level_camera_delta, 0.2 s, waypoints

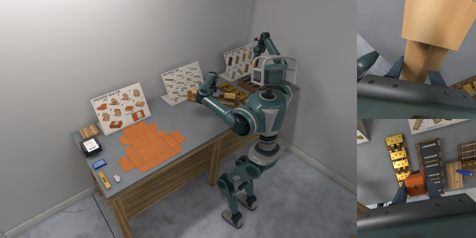R 670 918 1953, -12 98 17, 79 -1 61, 42. L 236 1084 1564, -1 100 -1, 21 1 98, 58. Base. Camera 1278, -1 64 77, 100 2 0

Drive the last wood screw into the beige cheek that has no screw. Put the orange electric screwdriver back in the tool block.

R501499499500500500490 L501497500500500499460 B501493496
